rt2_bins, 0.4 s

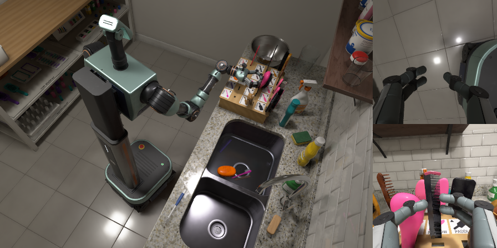R 607 -483 1121, 26 -97 0, -97 -26 0, 20, tips 0 -21 131, 12 16 131, -12 16 131. L 131 352 385, 7 13 -99, -3 -99 -13, 32, tips 0 25 145, 12 -24 147, -12 -23 146. Base. Camera -451 -783 2193, 44 33 -84, 65 -76 4

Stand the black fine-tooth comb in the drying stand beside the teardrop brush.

0 128 128 127 128 128 128 246 128 128 128 128 128 128 128 128 128 128 128 128 128 128 128 190 128 128 128 128 128 128 128 128 128 128 128 128
